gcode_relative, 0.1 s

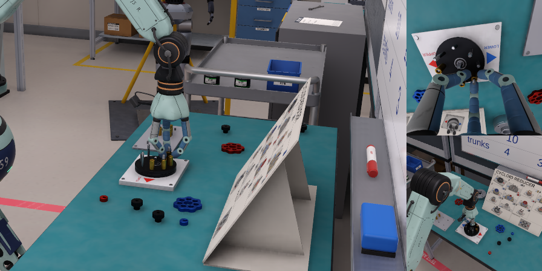R 474 69 53, 0 0 -100, 52 85 0, 15, tips 0 -16 147, 13 8 146, -14 8 147. Base. Camera 957 -1376 656, -25 90 -34, 96 28 5

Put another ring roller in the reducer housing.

G91 G1 X-0.3 Y1.0 Z9.0 A0.0 B0.0 C0.0 S16.1
